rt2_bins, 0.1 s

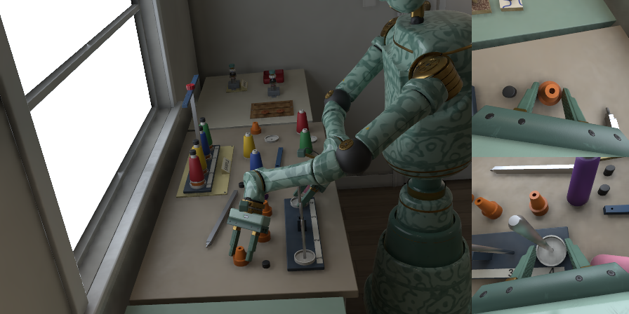R 438 159 32, 62 9 -78, 15 -99 1, 56. L 614 424 25, 29 54 -79, 88 -48 -1, 45. Base. Camera 449 1618 936, 11 -89 -45, -99 -7 -11

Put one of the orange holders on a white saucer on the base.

0 128 128 128 128 128 128 101 128 128 128 128 128 128 169 128 128 128
